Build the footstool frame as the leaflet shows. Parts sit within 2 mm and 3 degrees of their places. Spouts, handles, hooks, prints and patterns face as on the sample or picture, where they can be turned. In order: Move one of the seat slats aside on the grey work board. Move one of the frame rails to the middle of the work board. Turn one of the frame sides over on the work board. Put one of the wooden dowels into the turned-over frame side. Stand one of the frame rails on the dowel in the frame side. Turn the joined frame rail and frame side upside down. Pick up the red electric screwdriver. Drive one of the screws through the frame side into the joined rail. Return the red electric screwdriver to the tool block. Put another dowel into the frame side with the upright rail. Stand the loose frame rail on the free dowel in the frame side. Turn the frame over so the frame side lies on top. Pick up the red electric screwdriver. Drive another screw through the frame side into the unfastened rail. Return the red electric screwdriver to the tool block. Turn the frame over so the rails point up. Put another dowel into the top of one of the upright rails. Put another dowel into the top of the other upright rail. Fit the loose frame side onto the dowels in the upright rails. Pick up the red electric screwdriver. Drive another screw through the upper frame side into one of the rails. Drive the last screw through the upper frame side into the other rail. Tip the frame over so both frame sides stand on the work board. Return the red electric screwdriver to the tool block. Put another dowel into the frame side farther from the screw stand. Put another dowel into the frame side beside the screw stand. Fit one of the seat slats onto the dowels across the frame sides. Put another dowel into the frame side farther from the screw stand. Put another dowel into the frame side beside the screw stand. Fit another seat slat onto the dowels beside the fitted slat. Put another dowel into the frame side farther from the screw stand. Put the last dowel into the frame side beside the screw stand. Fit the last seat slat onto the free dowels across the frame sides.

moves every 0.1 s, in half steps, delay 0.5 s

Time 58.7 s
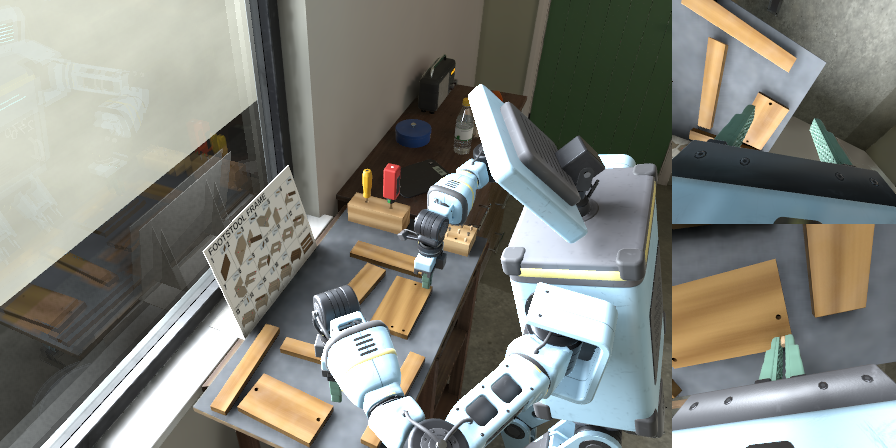C539 R551803554500600500543500590006e602738613 L492758439500600501481501402078e529718373

hold
R500514500
R500504500500500500516
R500500500
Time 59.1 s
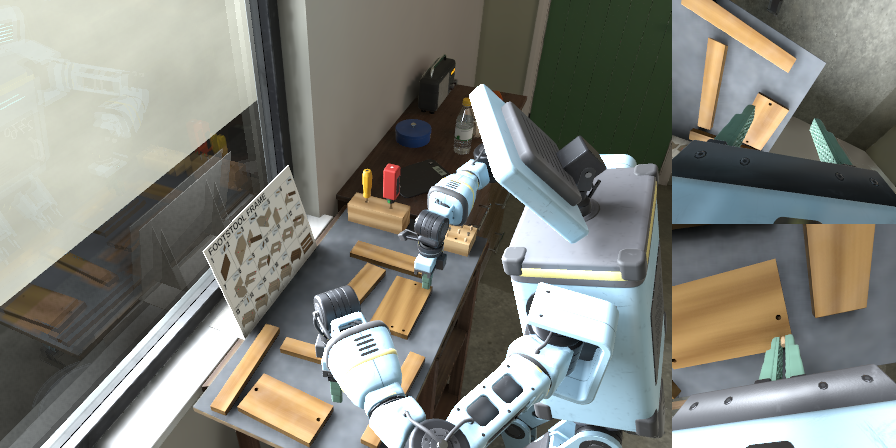C539 R551803554499600500543500590006e602738613 L493758439501600501481501402078e529718373

R500498500
hold
R502498501
R500490500
R500478500
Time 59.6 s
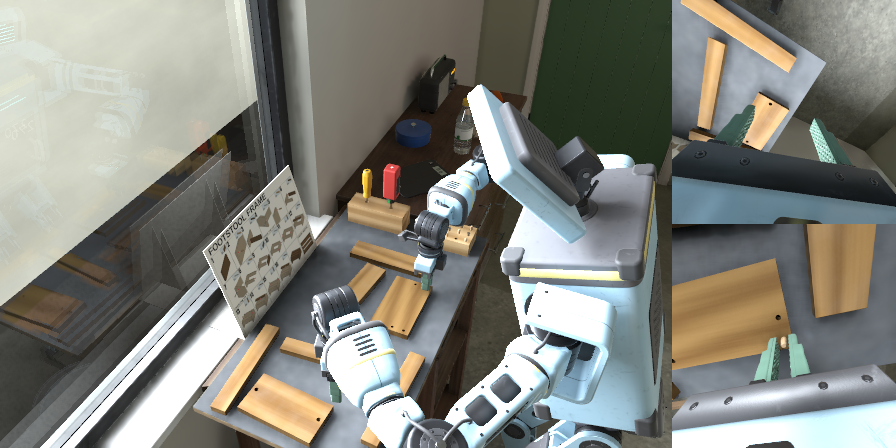C539 R551804554499600500543500590021e602738613 L492758439501600501481501402078e528718373

R500462504e499474506
R506448511
R513436530
R520430548
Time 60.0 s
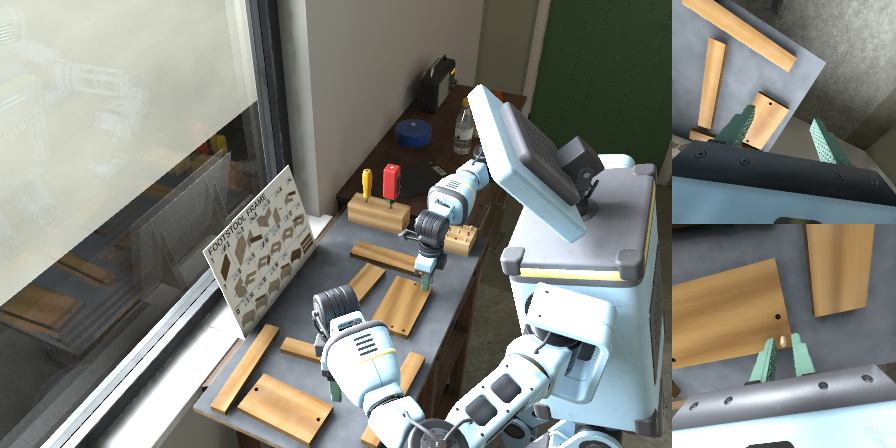C539 R551803555499600500543500590022e602738613 L492758439500600501481501402078e529718373

R526428561
R528428567
R527430568
R527430568501500498500
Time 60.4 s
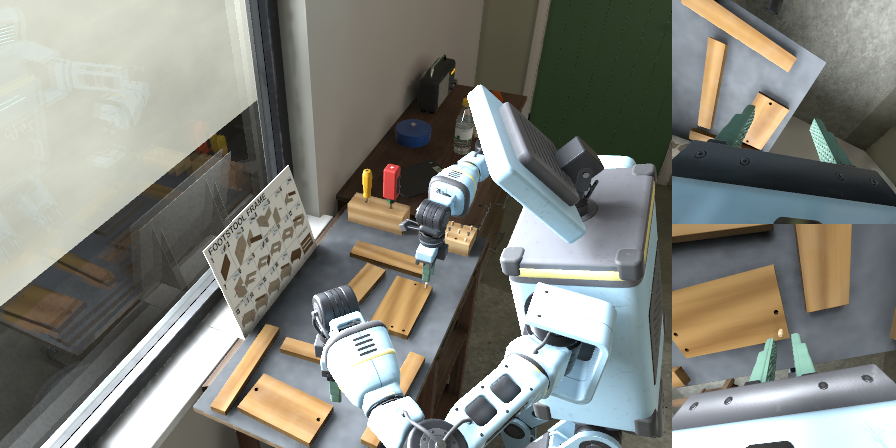C539 R552794556499600500543500590022e602733614 L492758439501600501481501402078e528718373

R528430571e564462519
R528432571e563464515
R529430574
R530432572
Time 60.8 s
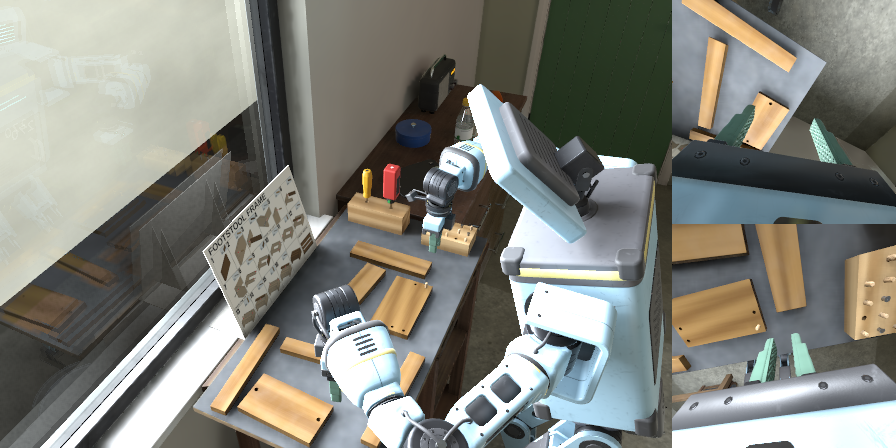C539 R558778570499600500543501590022e614725621 L492758439500600501481501402078e528718373

R530432572
R528434571
R525438568
R523446558
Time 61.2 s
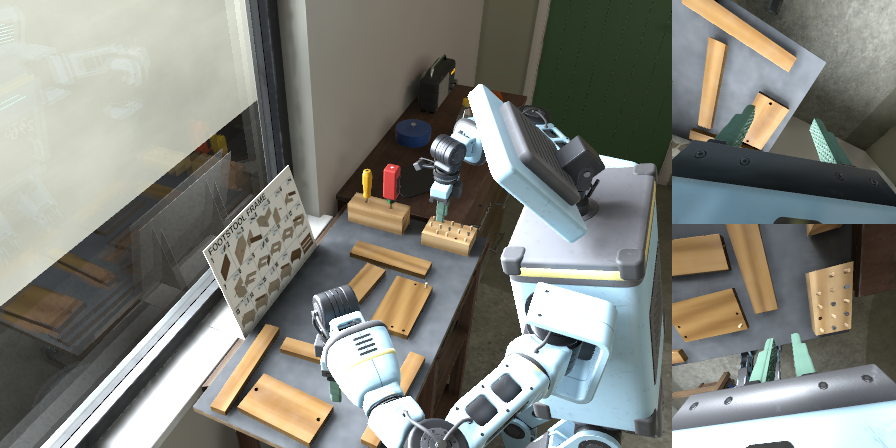C539 R564762585499600500543500590022e628718625 L492758439500600501481501402078e529717373

R519454547
R516462539
R514466537
R513470534
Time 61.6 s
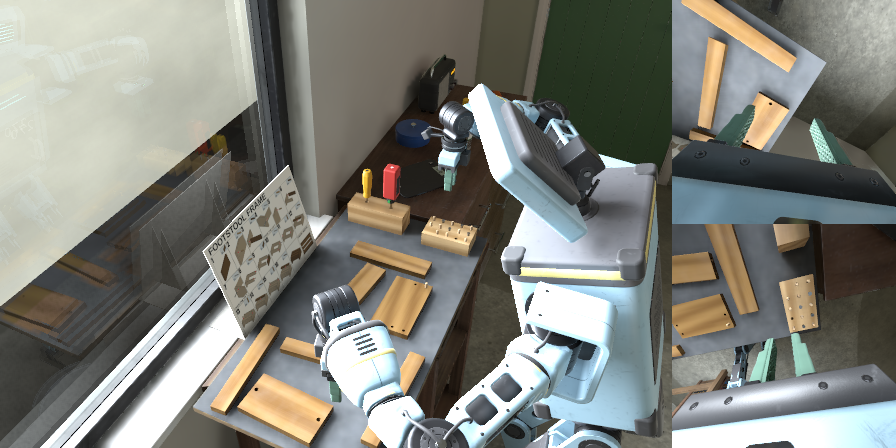C539 R570747601499600500543500590022e640714627 L492758439501600501481501402078e529717373

R508482521
R503494508
hold
hold
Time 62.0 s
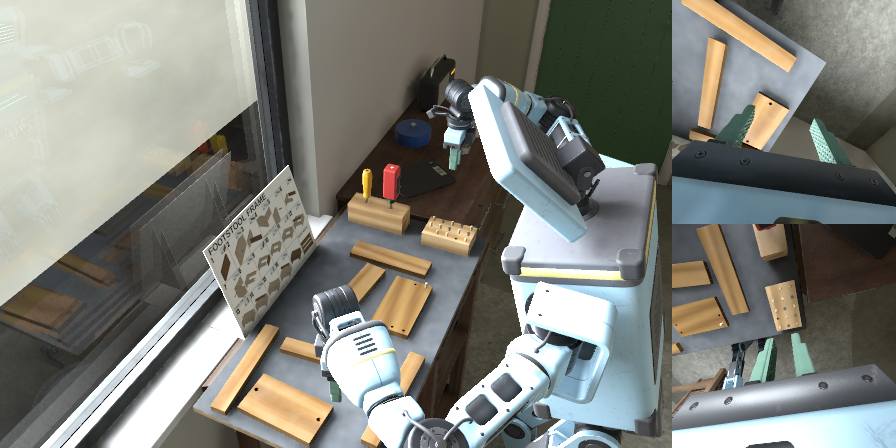C539 R574738611499600500543500590022e645711627 L492758439501600501481501402078e529717373

B500499499
B500496490
B500489473
B500482455
B500477444
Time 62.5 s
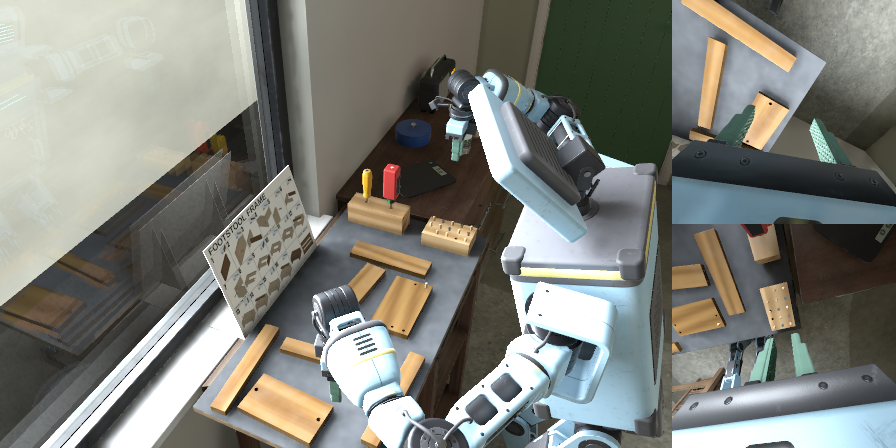C539 R576734615499600500543500590022e646711627 L492758439501600501481501402078e529717373

B500475440
B500476442
B500481452
B500488468
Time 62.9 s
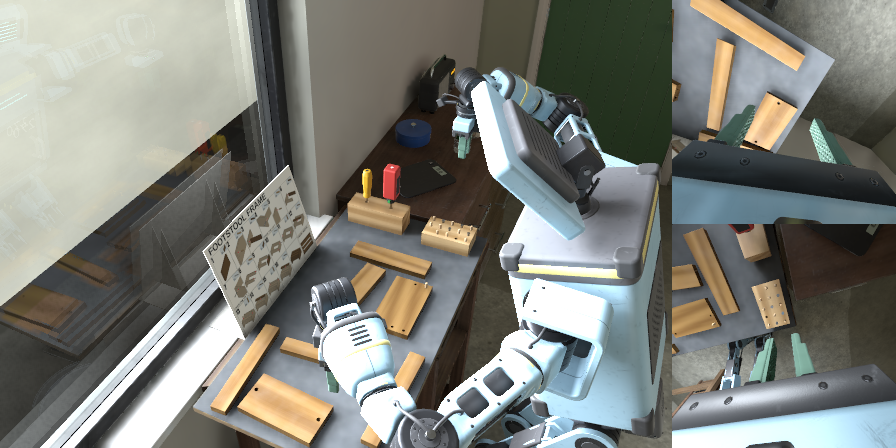C539 R584734619500600501548500588022e652711628 L491758449501600501476501403078e526717378

B500495486
hold
hold
L506508520 B500500499
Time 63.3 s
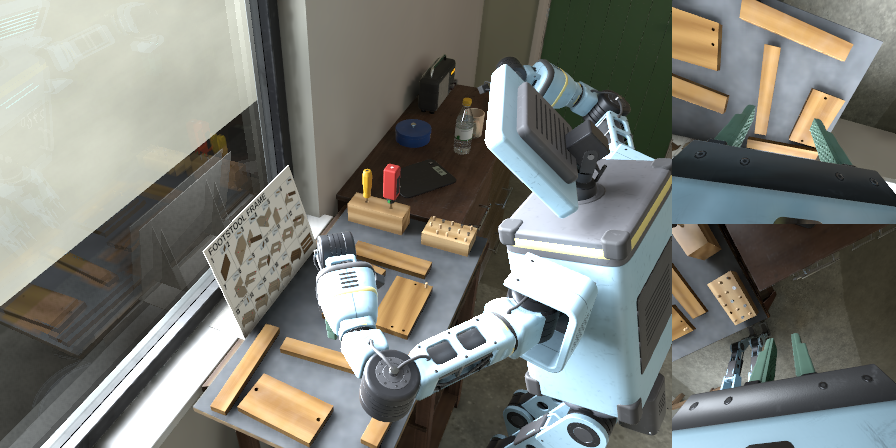C539 R614735635499600500563500578022e682711630 L493758483501600500460501408078e514717406

L516514544
L521518553
L518518549
L516520548
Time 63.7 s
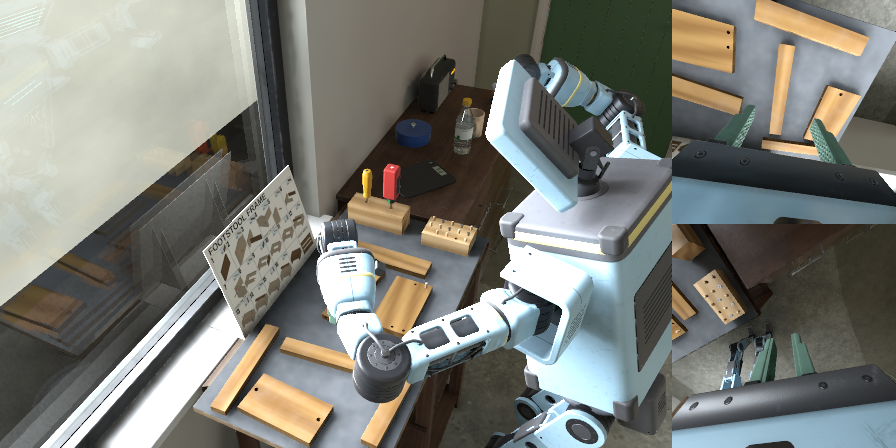C539 R620734636499600500566500576022e692711629 L493758489501600501456501410078e511717416

L518520554
L527526573
L533532591e479508583
L535538600e483510595
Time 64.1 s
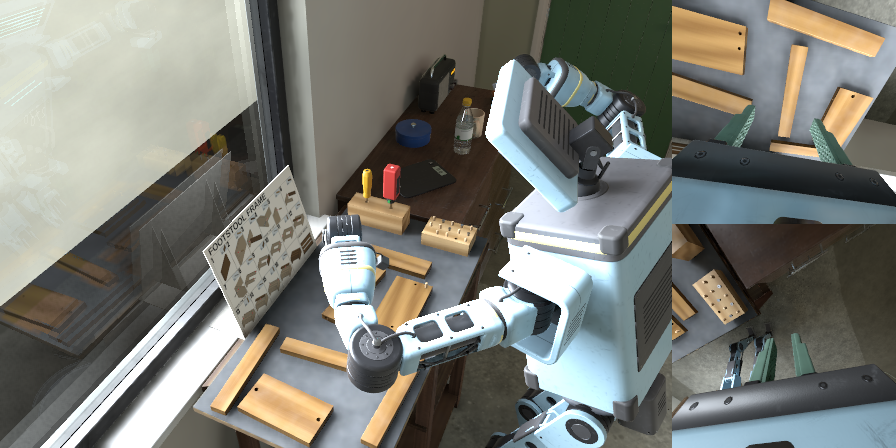C539 R621735637500600500566500575022e692711629 L497761499501600500456501410078e508718422

L533536599e488512597
L536536598
L535536596
L536536598501500503500
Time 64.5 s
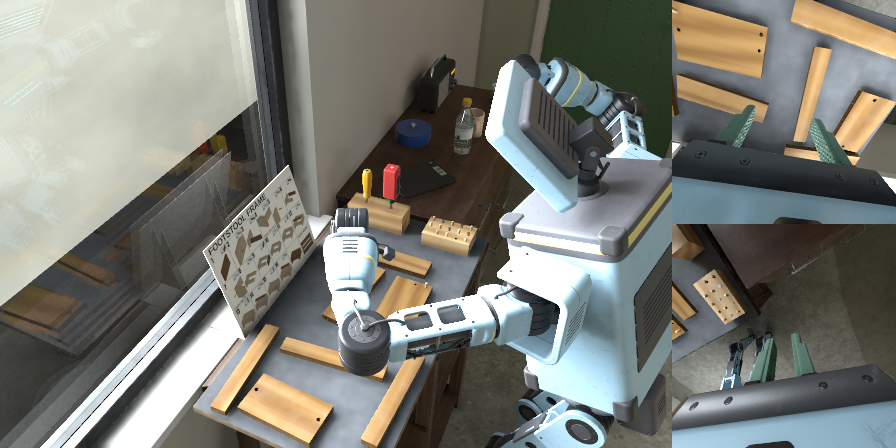C539 R621734636500600500566500575022e692711629 L502766512501600501456501410078e504720433

L535538596
L536538597
L535540596e528516595
L535540596e534514593
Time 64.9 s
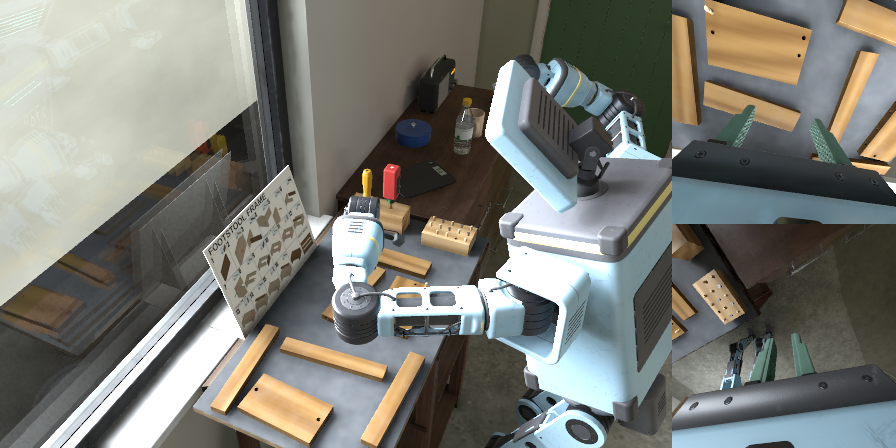C539 R621735636500600500566500575022e692711629 L509774534501600500456501410078e501723455

L534540598e543516593
L535544596e550520591
L532542592
L527542577
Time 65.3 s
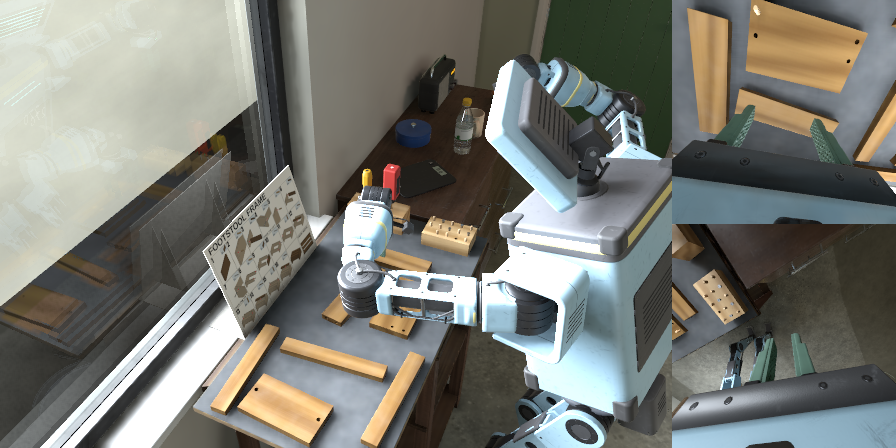C539 R621734637500600500566500575022e692711629 L517782555501600500456500410078e505727476

L522538564502502501500
L514532539
L505526518
L499514506
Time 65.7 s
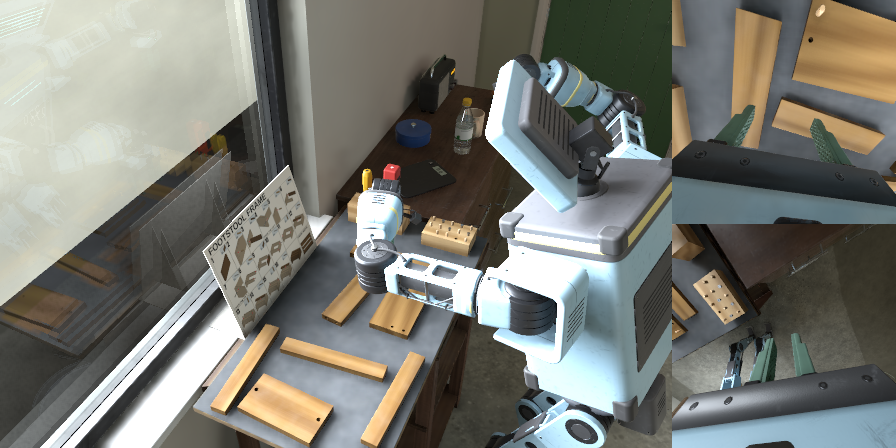C539 R621735637500600500566500575022e692711629 L524792576501600500456500410078e514731497

hold
hold
L501520503
L504538506503500499500
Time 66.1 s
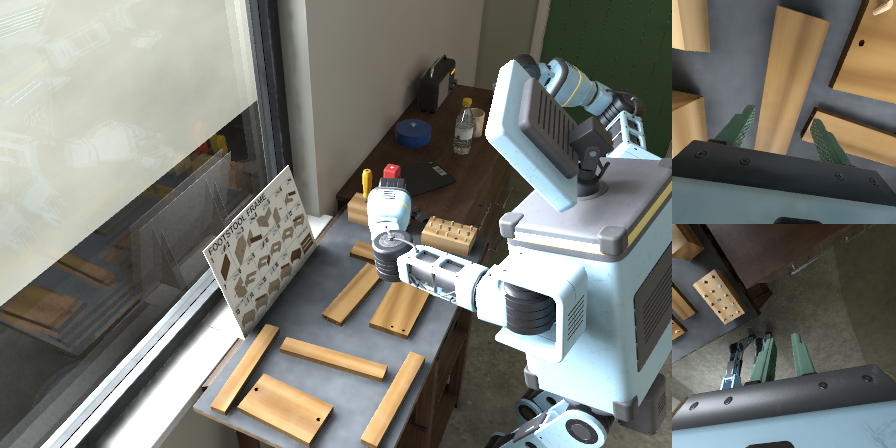C539 R621735637500600500566500575022e692711629 L529799587501600500455500411078e524735510

L502544505
L498536504
L500530500
L502522501
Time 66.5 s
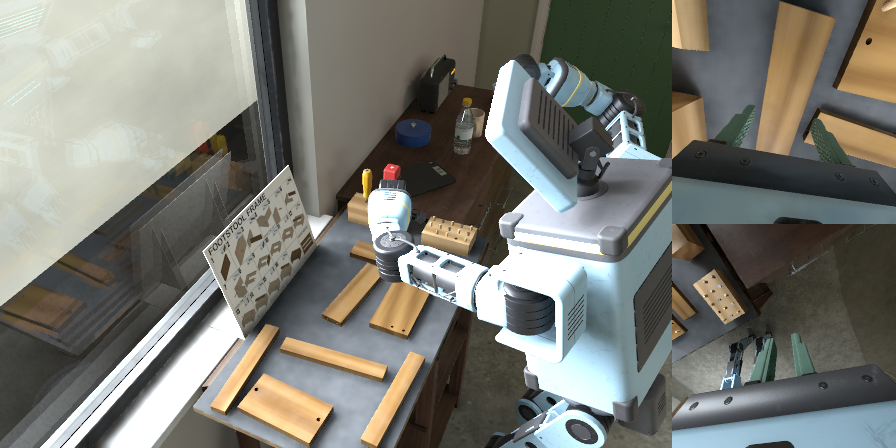C539 R621734636500600500566500575022e692711629 L529801588500600501455501410078e525736511

L500512500
hold
L500510500500500500460
L500510500501500498460
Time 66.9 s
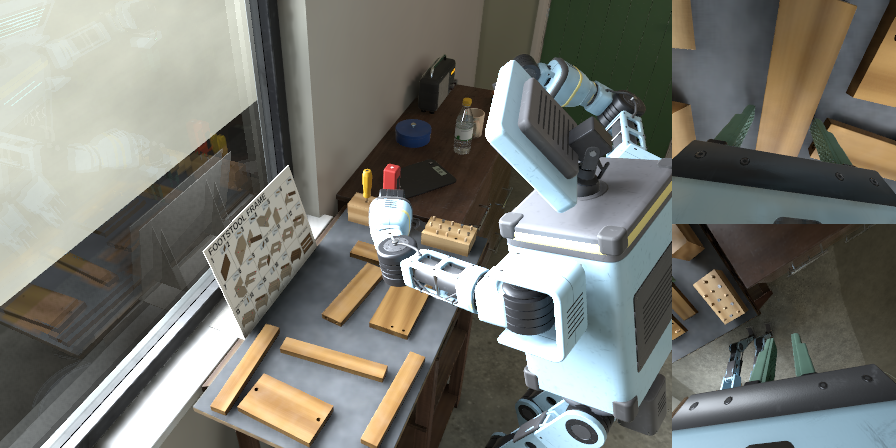C539 R621735637500600500566500575022e692711629 L529810589501600502455502411078e528741512

L500510500501500498460
L500510500500500500490
L500510500501500498490
L500510500501500498490
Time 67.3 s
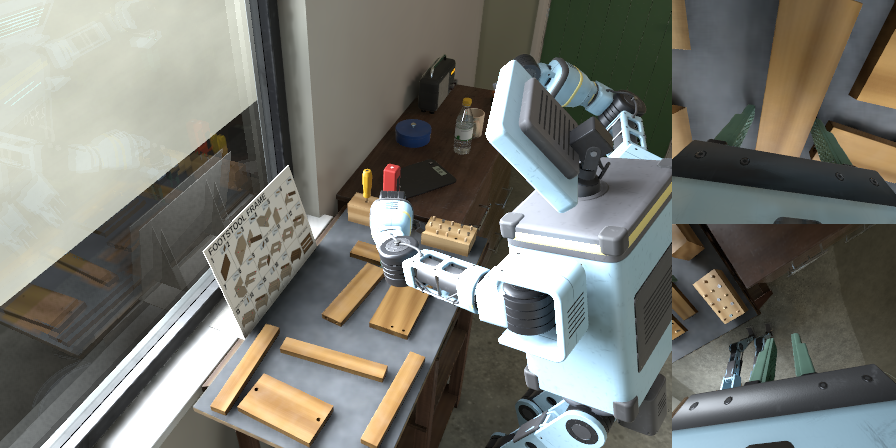C539 R621735636500600500566500575022e692711629 L529811589500600501455501411076e529741513

hold
hold
hold
hold
L500500500
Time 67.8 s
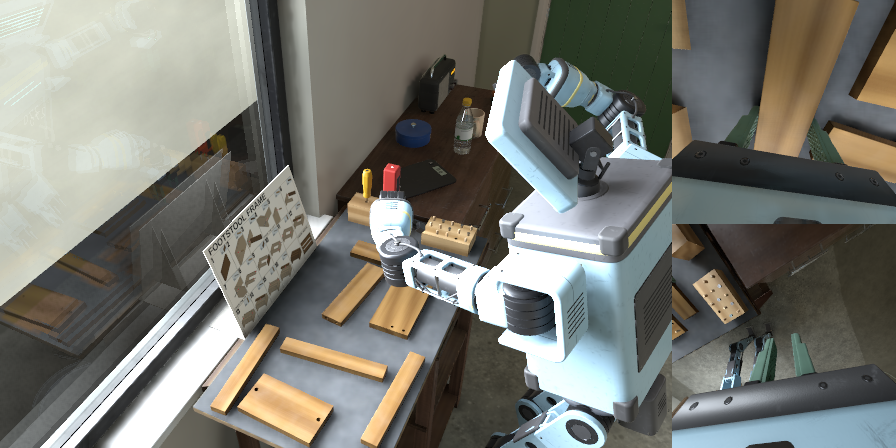C539 R621735636500600500566500575022e692711629 L529811589501600501455501410064e529741513

L501486498503498499500
L504466500503488497500e483480488
L509452500505476493500
L517452501509462489500
L522462501511450485500
L524468500511444481500
L526472500510444478500
